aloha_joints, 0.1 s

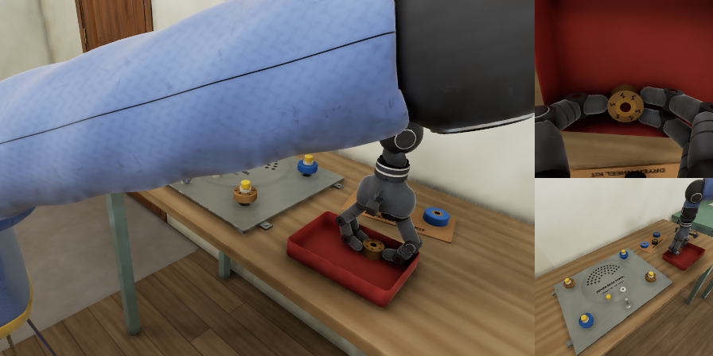R joints 129 53 -135 104 -73 18 35, 735 -459 -3, 1 0 -100, -17 98 0, 38, tips 0 -31 158, 15 30 160, -15 30 160. Torso joints 514. Base. Camera 140 -768 466, 60 66 -45, 76 -65 6
[2.248, 0.923, -2.351, 1.815, -1.269, 0.314, 0.613, 0.25, 0.000, -0.031, 0.158, 0.015, 0.030, 0.160, -0.015, 0.030, 0.160, 0.514, 0.000, 0.000, 0.000]

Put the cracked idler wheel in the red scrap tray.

[2.249, 0.923, -2.350, 1.816, -1.271, 0.314, 0.613, 0.29, 0.000, -0.035, 0.158, 0.015, 0.033, 0.160, -0.015, 0.032, 0.160, 0.514, 0.000, 0.000, 0.000]
